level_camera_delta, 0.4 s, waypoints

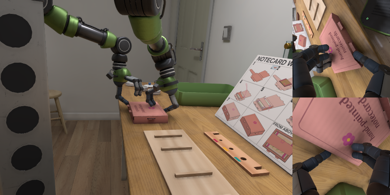R 65 284 858, -24 96 16, -80 -29 52, 46, tips 0 -32 129, 12 30 130, -12 31 131. L -43 249 867, 48 73 -49, -62 68 40, 56, tips 0 37 135, 12 -36 135, -12 -36 136. Base. Camera 307, 1 26 96, 100 -5 0

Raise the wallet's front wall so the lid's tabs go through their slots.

R502488501499500499504t500499501i500506504m500502502 L488495499500500500501t500501501i500501500m500501500 B500500500
